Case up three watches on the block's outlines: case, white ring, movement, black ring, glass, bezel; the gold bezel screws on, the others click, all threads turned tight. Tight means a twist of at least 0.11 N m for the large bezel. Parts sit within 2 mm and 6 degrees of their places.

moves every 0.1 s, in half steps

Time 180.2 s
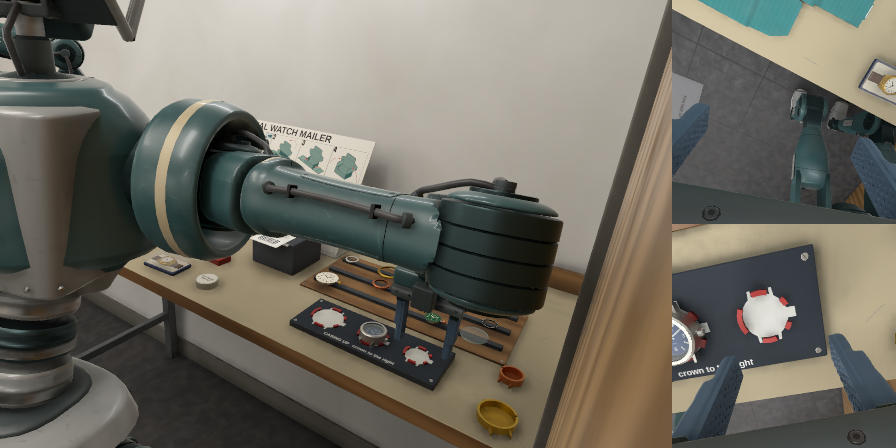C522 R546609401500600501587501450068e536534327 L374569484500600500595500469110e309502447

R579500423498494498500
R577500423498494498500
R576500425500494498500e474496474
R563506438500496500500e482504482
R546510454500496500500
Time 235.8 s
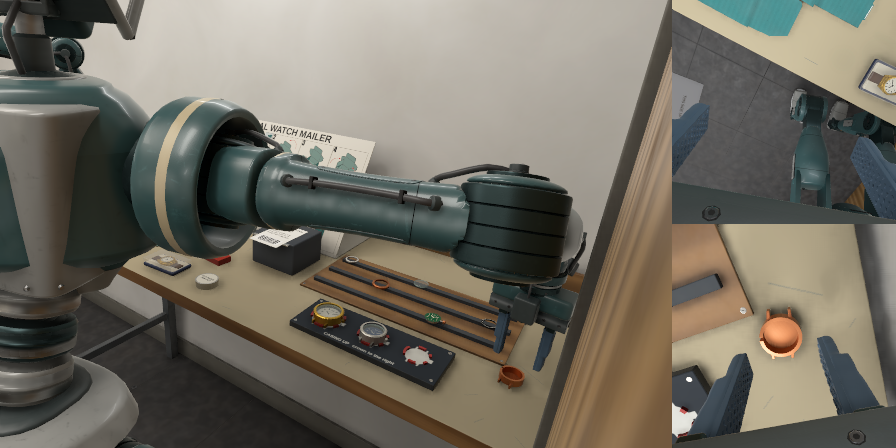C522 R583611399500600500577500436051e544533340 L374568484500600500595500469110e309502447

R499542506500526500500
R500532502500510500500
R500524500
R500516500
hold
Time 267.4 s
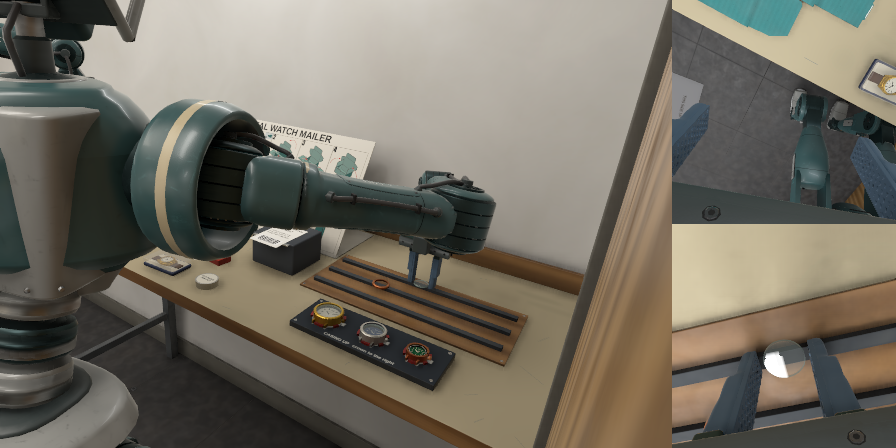C522 R558617469500600500584500446037e549552395 L374568484500600500595500469110e309502447

hold
R500504500500500500489
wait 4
R500504500500500500496
hold
hold
R500490500
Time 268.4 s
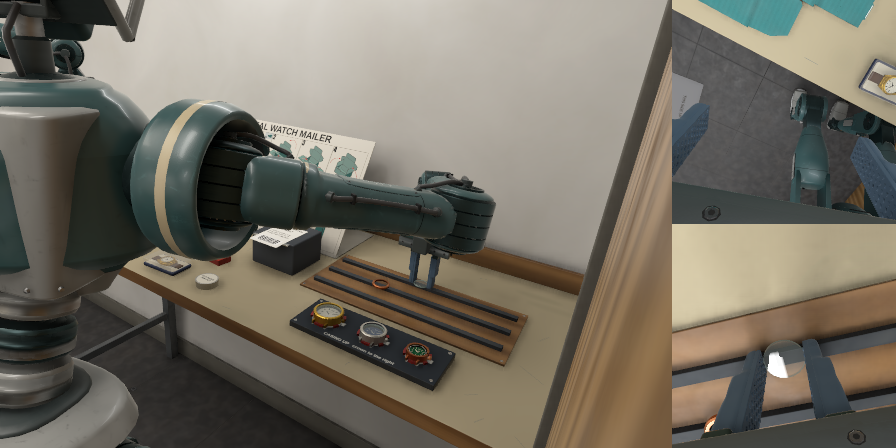C522 R558617469500600500584500446030e549552395 L374568484500600500595500469110e309502447

R499478494
R495470472
R489474443
R484486413
R480496393498500502500
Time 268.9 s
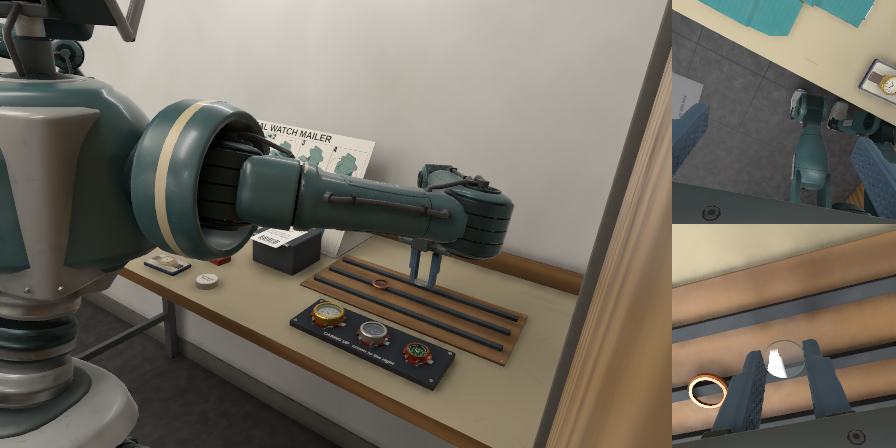C522 R556612459501600501584500446030e552549384 L374568484500600500595500469110e309502447

R480500385
R480500385
R480500385
R478500386
R477500384
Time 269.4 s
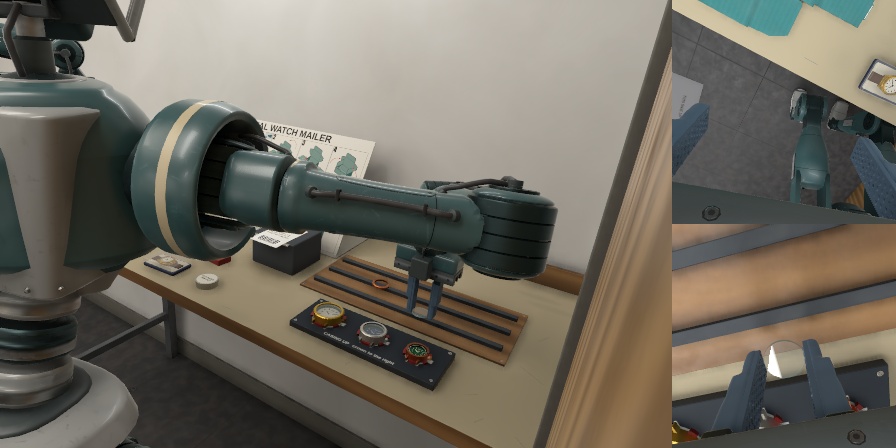C522 R550612428500600500584500446030e550540355 L374568484500600500595500469110e309502447

R480500389
R484502407e465464419
R488504433
R495508466
R499514488
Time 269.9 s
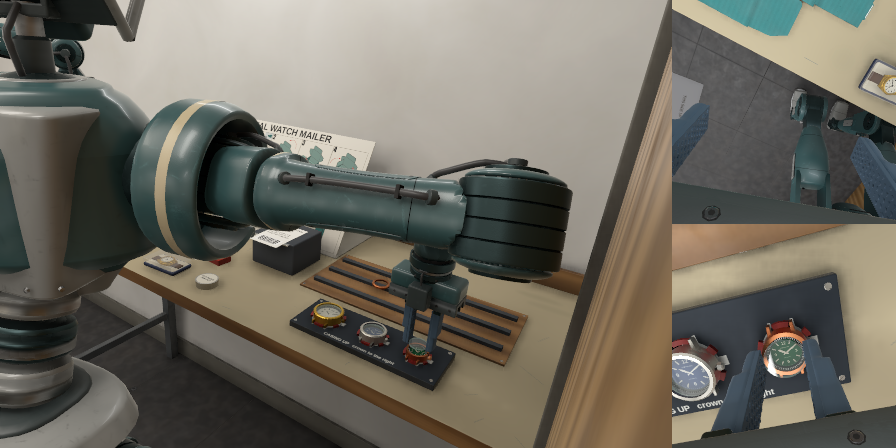C522 R546613408500600500584500446030e543532338 L374568484500600500595500469110e309502447

hold
R500504502
hold
hold
R500500500500500500510
R500500500500500500507
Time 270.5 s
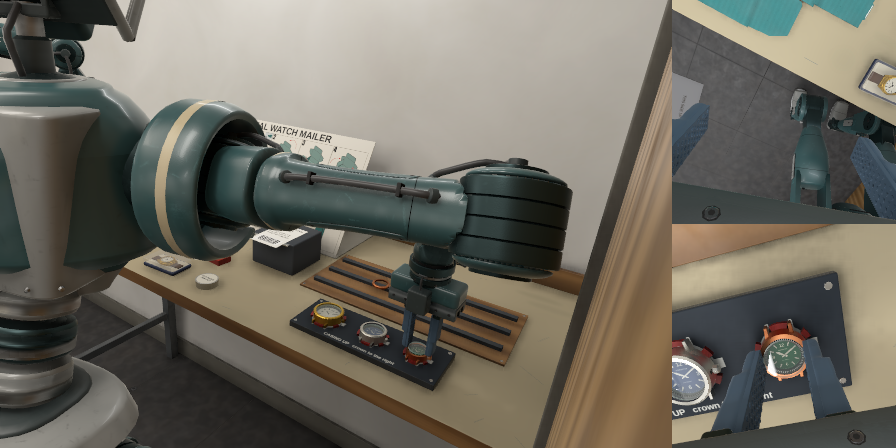C522 R546614408500600500584500446030e543532338 L374569484500600500595500469110e309502447

hold
hold
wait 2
R500498500
R500494500500508500503
R500496500500544500500
